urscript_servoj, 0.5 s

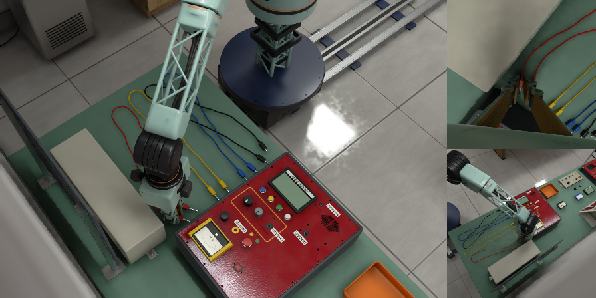R joints -31 68 52 2 60 -92, 921 553 31, -2 2 -100, -85 -53 0, 12. Torso joints 156. Base. Camera 1180 1069 1356, -32 -39 -87, -78 63 1
servoj([-0.5456, 1.1911, 0.8994, 0.0358, 1.0559, -1.5984])
rq_move(238)
set_torso([0.156])
set_base([0.000, 0.000, 0.0000])

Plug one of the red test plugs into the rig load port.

servoj([-0.5203, 1.1075, 1.0130, 0.0372, 1.0163, -1.3630])
rq_move(255)
set_base([0.000, 0.000, -0.0001])
